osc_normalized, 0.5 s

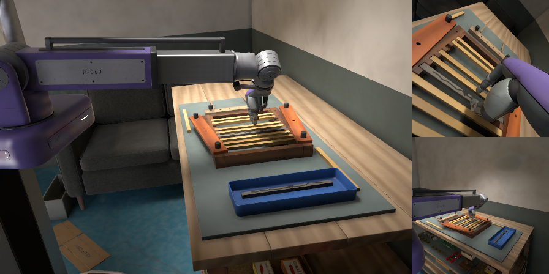R 638 300 103, 0 0 -100, -27 96 0, 2, tips 15 33 122, 16 63 122, 6 36 87, -9 32 79, -19 32 71. Base. Camera 663 -749 521, -16 90 -41, 99 14 -7

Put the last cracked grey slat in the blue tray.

[-0.011, 0.044, -0.109, -0.006, 0.003, -0.003, 0.97, 0.000, 0.000, 0.000, 0.000, 0.000, 0.000, 0.000, 0.000, 0.000, 0.000, 0.000, 0.000, 0.000, 0.000, 0.000, 0.000, 0.000, 0.000]
